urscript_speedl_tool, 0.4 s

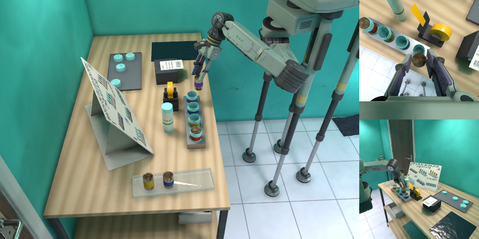R 72 859 1159, -37 91 -21, -48 0 88, 36. Base. Camera 1031, -1 70 71, 100 2 0

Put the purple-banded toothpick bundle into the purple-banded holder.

speedl(in_tool([0.060, -0.001, 0.046, 0.00, 0.00, 0.00]), a=5)
rq_move(198)
set_base([0.000, 0.000, 0.000])
